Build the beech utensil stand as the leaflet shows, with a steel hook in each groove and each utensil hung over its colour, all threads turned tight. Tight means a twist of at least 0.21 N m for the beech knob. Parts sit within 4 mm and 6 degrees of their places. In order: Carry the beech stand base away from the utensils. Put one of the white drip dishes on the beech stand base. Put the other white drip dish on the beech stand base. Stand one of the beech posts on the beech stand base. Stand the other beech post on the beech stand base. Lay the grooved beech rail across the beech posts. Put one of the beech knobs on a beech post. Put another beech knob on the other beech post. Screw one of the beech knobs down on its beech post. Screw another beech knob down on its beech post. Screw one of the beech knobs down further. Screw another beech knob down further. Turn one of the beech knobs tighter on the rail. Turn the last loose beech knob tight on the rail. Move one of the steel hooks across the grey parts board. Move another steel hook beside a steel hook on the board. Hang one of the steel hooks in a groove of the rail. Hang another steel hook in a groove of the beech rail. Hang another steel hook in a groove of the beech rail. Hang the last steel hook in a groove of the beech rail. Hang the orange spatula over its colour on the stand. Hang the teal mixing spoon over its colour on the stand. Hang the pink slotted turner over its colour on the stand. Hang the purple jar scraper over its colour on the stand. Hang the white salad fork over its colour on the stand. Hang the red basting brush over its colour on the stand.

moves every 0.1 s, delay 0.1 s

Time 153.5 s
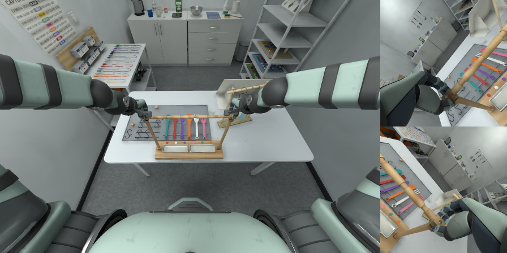C556 R546608339499600500501500600015t513526604i520553606m505553605r492536546e578515271 L450610337500600500499500400015t513476605i519448606m506448605r492464547e425511268 E500555

R501504498 L500505499
R500502498 L499503498
Lt501483495i500508497m499507497
Lt501481494i500509497m499508497
R500501500 Lt501479493i499510496m499509497
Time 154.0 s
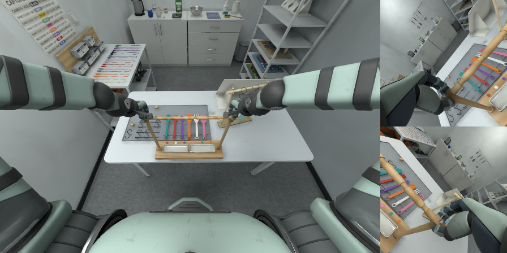C556 R546610339499600500501500600015t513525604i520553606m505553605r492536546e578515272 L449611337500600500499500400015t513476605i520448605m505448605r492464547e425511270 E500555

hold
Rt501513496i499493498m499493497 L500502499t501484495i499507497m500506497
Rt500505499i500498499m500498499 Lt500495499i500502500m500502499
Rt500499500i500501500m500501500 Lt500501500i501500500m500499500
Li500499500
R500501499i500501500m500501500 Lt500501500i500499500m500499500
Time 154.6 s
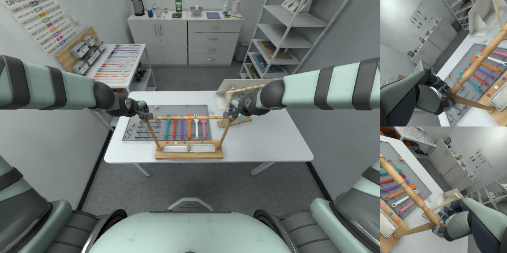C556 R546610339499600500501500600018t513523605i520554606m505554605r492536546e578515272 L449611337500600500499500400018t513478605i520447605m505447605r492464547e425511270 E500555

Rt500499500i500501500m500501500 Li500499500m500499500
Rt500497500i500503500m500503500 Lt500502500i500497500m500497500
Rt500493500i500507500m500507500r500499503 Lt500506500i500493500m500493500r500501502
Rt500491500i500509500m500509500r500498505 Lt500509500i500490500m500490500r500502505
Rt500492500i500509500m500508500r500498507 Li500490500m500490500r500502506
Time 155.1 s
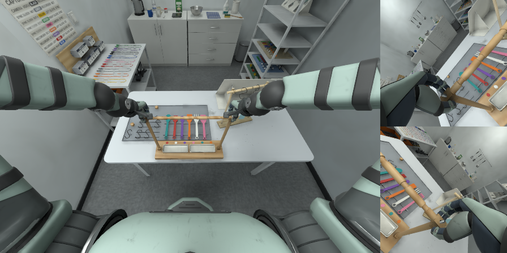C556 R546610339499600500501500600030t513518605i520560606m505561605r492535549e578515272 L449611337500600500499500400029t512482605i520441605m505441605r492465549e425511270 E500555

Rm500505500 Lr500501505
Rr500500504 Li500497500r500500504
hold
Lr500500502
Rr500500501
hold
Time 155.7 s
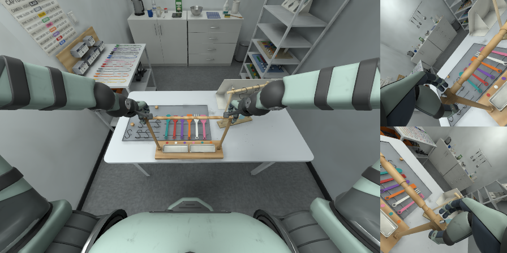C556 R546610339499600500501500600040t513513605i520566606m505565605r492534555e578516272 L449611337500600500499500400040t512487605i520434605m505434605r492466555e425511270 E500555

R500498499 L500499499
R500493499 L500494499
R500486499 L500486498
R501476499 L500476498
R505468499500501499500 L500469498
R519469503501504497500 L500472498
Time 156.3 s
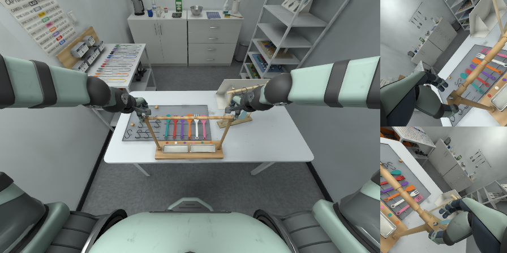C556 R547601339499600500502500600040t513513605i520566606m505565605r492534555e579512266 L449603337500600500499500400040t512487605i520434605m505434605r492466555e425508263 E500555

R534477508502508495500 L500481498
R545486512502510494500 L501491500
R549490514502511493500 L501497501
R551492514502511492500e505503502
R550492513503511492500
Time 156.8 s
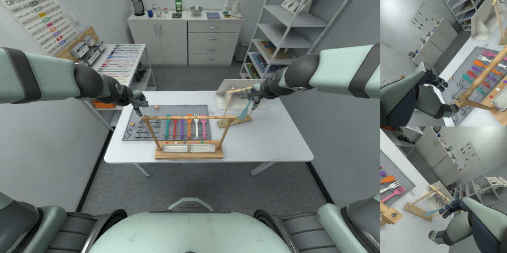C556 R570593345511599502519496598040t513513605i520566606m505565605r492534555e581511262 L449598337500600500499500400040t512487605i520434605m505434605r492466555e425507260 E500555

R549492511503511493500
R550491512503512493500
R550491513503511493500
R549492513502511492500
R546493512502511493500
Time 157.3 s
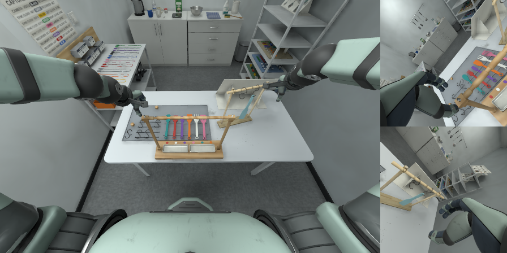C556 R597589352524597503538488592040t513513605i520566606m505565605r492534555e582514266 L449598337500600500499500400040t512487605i520434605m505434605r492466555e425507260 E500555

R541493511502509494500
R530494507502507495500
R518496503
R507497500501502498500
R502499499
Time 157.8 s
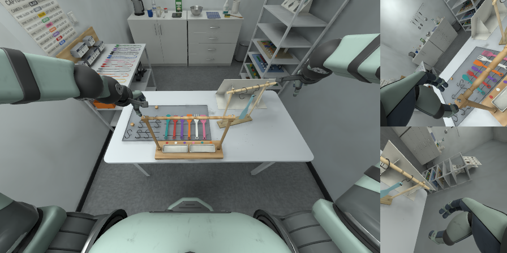C556 R611587356531595502546483587040t513513605i520566606m505565605r492534555e581516269 L449598337500600500499500400040t512487605i520434605m505434605r492466555e425507260 E500555

hold
hold
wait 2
R499499498
R498499498
hold
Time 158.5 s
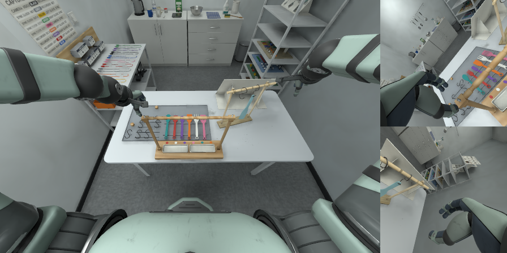C556 R611587356531595502547483587040t513513605i520566606m505565605r492534555e581516270 L449598337500600500499500400040t512487605i520434605m505434605r492466555e425507260 E500555

hold
hold
B502501501
B507504505
B516509512
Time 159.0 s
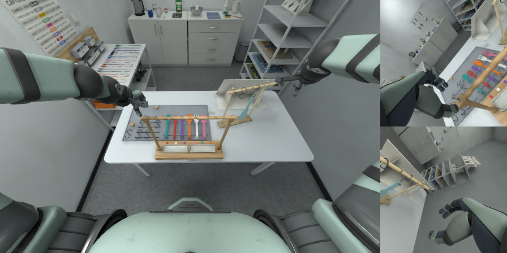C556 R611587356531595503547482587040t513513605i520566606m505565605r492534555e581516271 L449597337500600500499500400040t512487605i520434605m505434605r492466555e424507261 E500555

B524515518
B532520523
B538524528
R497499501500500500500 B544527533
B548530536
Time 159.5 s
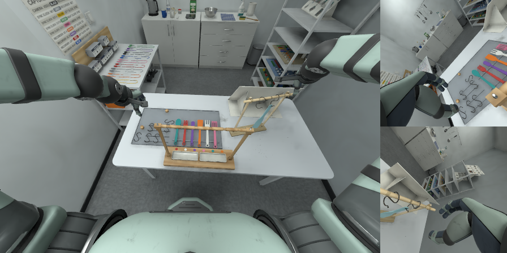C556 R611587357531595502546483587040t513513605i520566606m505565605r492534555e581516271 L449598338500600500499500400040t512487605i520434605m505434605r492466555e424507261 E500555

B550532538
B551533539
B553533540
B552532539
B549531537
